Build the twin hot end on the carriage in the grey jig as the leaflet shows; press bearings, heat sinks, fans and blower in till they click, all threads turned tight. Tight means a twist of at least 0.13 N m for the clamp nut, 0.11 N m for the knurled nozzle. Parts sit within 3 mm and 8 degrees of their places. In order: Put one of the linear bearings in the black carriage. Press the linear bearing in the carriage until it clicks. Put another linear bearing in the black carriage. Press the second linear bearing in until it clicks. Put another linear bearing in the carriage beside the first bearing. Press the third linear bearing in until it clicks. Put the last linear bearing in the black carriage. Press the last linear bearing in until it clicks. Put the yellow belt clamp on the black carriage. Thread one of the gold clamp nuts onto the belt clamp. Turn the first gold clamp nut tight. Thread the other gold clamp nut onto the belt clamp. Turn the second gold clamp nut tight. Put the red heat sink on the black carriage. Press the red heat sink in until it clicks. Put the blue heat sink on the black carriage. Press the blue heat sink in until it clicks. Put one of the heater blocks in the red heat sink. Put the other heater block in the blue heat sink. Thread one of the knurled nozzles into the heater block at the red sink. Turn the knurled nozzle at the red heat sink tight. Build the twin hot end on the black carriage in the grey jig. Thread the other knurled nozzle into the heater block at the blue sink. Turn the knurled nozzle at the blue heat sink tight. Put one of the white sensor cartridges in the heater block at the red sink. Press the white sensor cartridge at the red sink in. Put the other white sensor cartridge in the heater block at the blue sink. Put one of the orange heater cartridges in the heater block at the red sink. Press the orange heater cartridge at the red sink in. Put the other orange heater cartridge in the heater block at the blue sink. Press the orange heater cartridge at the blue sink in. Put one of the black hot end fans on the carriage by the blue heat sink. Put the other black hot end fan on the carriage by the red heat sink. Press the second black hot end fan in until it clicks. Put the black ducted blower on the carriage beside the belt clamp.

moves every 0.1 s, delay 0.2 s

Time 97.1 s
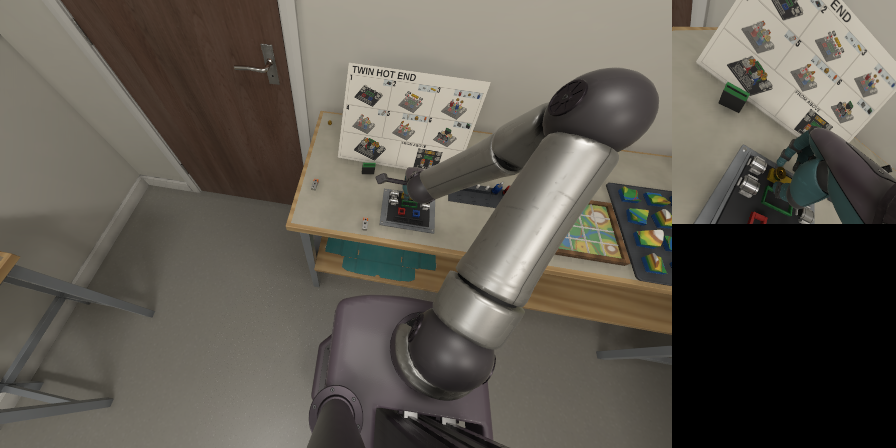C562 R556690377502600505525495597010t508529625i522563627m507544574r491541566l479540560e576561316

Rt506509499i495491498
Rt507508499i495492498
Rt506504500i496496499
Rt507503499
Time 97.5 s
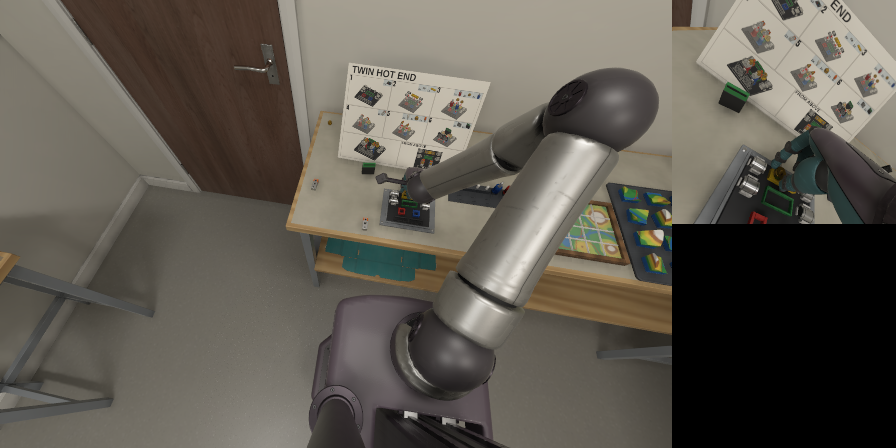C562 R556690377502600505525495597000t504537625i527555626m507544573r491541566l479540560e576561316

Ri496496498
Rt508503499i496497498
Rt509504499i495496498
Rt509505499i495496498
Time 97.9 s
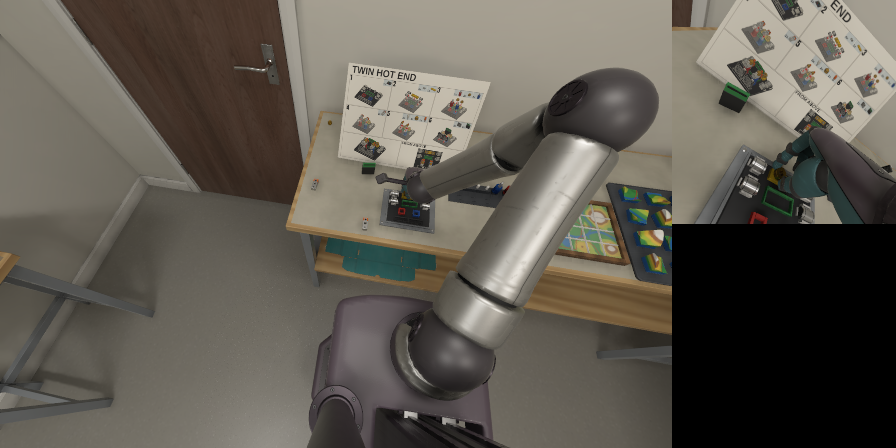C562 R556690377502600505525495597000t505536625i524556627m507544574r491541566l479540560e576561316

Rt509506498i495495498
Rt508507498
Rt507507498
Rt503498500i499502500
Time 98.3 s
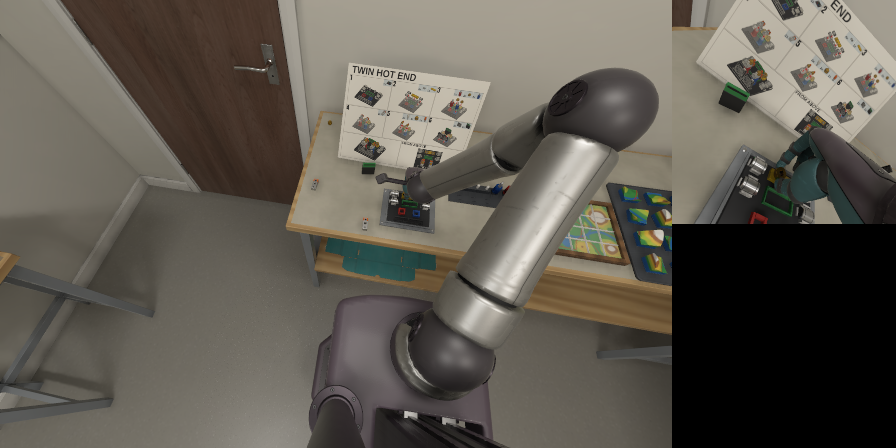C562 R556690377502600505525495597004t510533625i518559627m507544574r491541566l479540560e576561316

Rt502495500i500504500
Rt499495500
R500500499t494498500i505502500
Rt489502500i510499500
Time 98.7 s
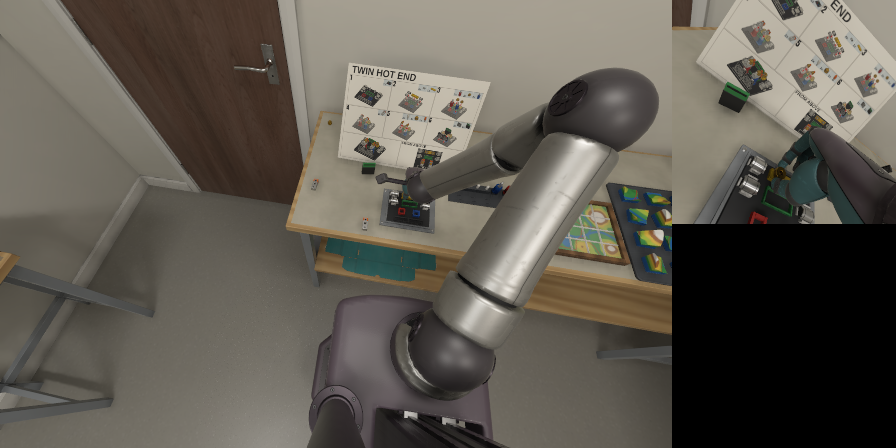C562 R556690377502600505525495597007t515531625i515562627m507544574r491541566l479540560e576561316

Rt487506500i512495500
Rt491507500i509493500
Rt498508499i503493499
Rt504509499i497492498
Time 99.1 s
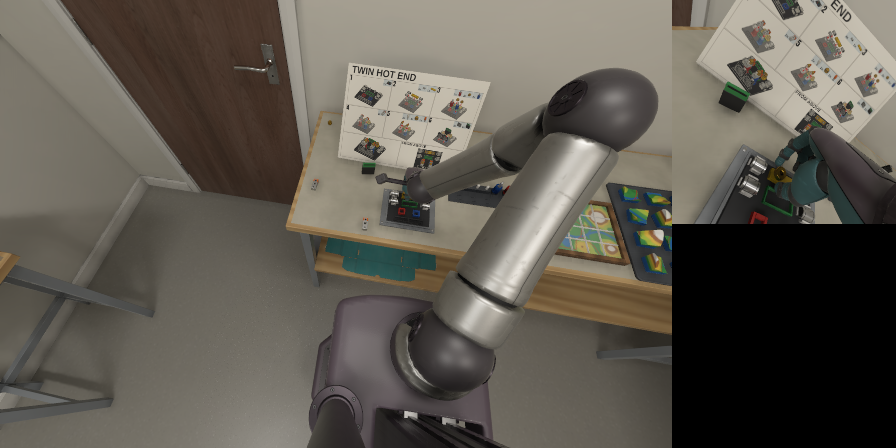C562 R556690377502600505525495597008t505530626i525562627m507544574r491541566l479540560e576561316

Rt507508499i495492498
Rt507504500i496495499
hold
Rt507503499i496496498
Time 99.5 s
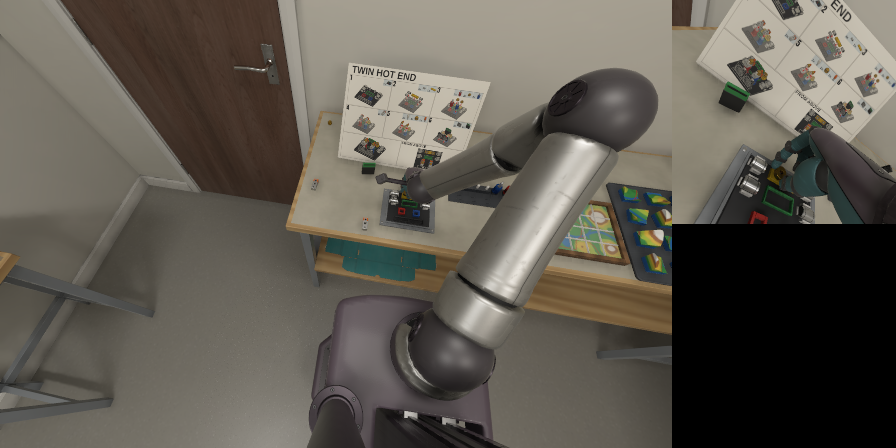C562 R556690377502600505525495597000t504538625i526555626m507544574r491541566l479540560e576561316

Rt508503499i496496498
Rt509503499i495497498
Rt509504499i495496498
Rt509505498i495495498
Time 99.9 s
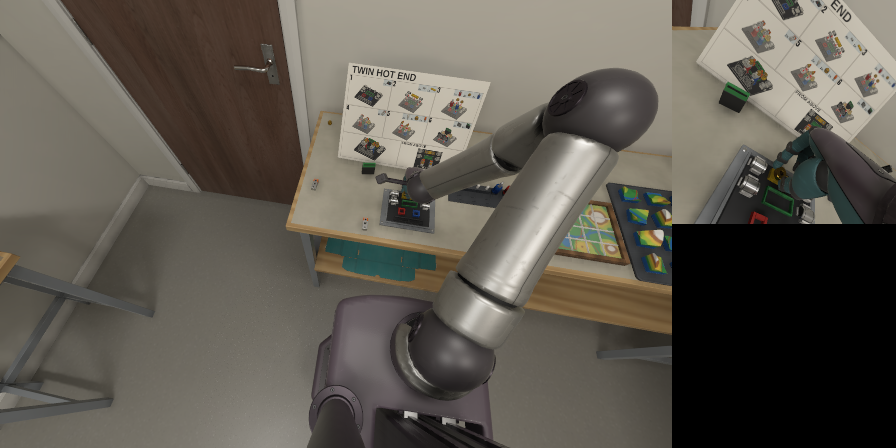C562 R556690377502600505525495597000t506536625i523556626m507544574r491541566l479540560e576561316

Rt508506498i496494498
Rt507507498
Rt504499500i499501500
Rt503496500i500504500
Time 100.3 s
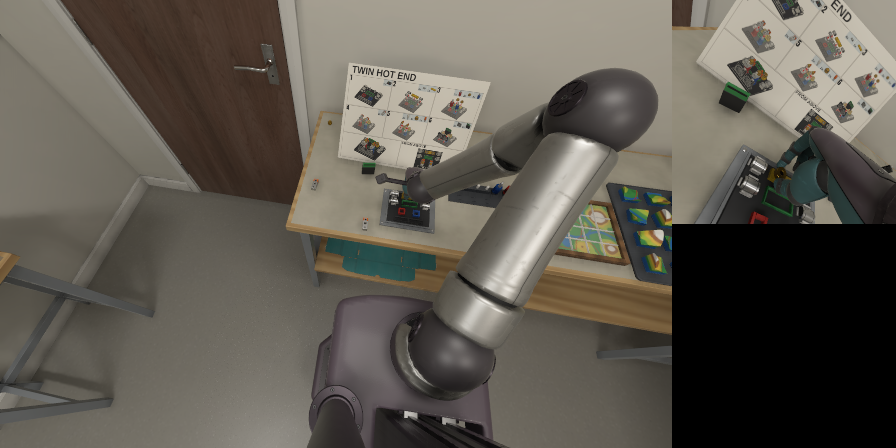C562 R556690377502600505525495597004t512533625i517560627m507544574r491541566l479540560e576561316

Rt501495500i499504500
Rt497497500i503503500
Rt491500500i508500500
Rt487505500i512496500
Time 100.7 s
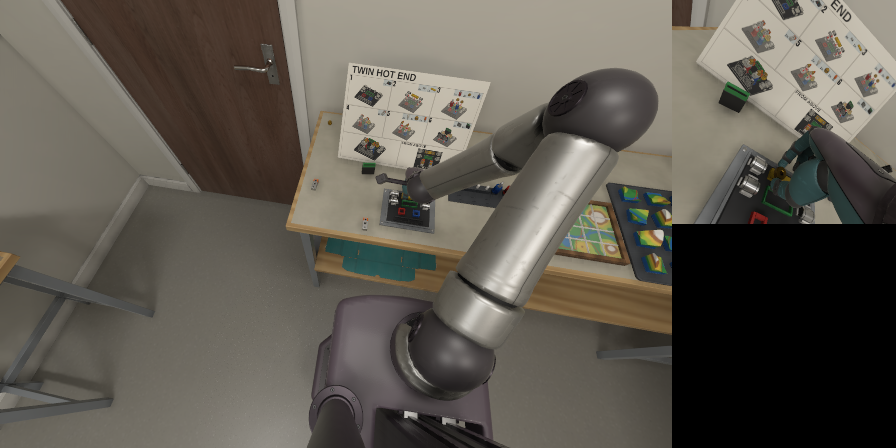C562 R556690377502600505525495597009t516530625i515563627m507544574r491541566l479540560e576561316

Rt488507500i511494500
Rt495507500i505493500
Rt502508500i499492499
Rt507509499i495491498
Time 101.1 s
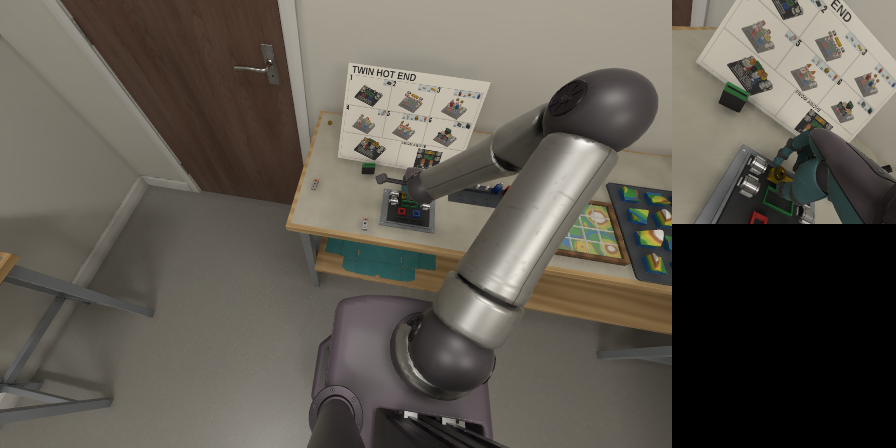C562 R556690377502600505525495597006t503531625i527561627m507544574r491541566l479540560e576561316

Rt507505499i495494498
hold
Rt507503499i497496498
Ri496496498
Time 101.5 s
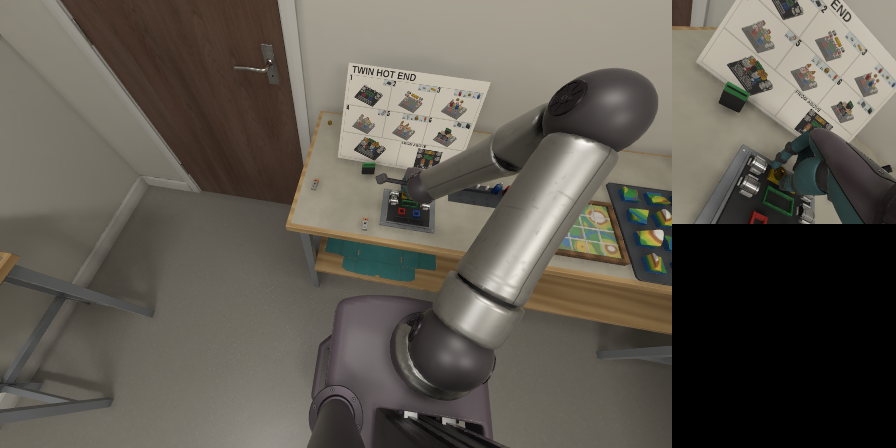C562 R556690377502600505525495597000t504537625i526555626m507544574r491541566l479540560e576561316

Rt508504499
Rt509504499i495496498
Rt509505499i495495498
Rt509506498i495495498
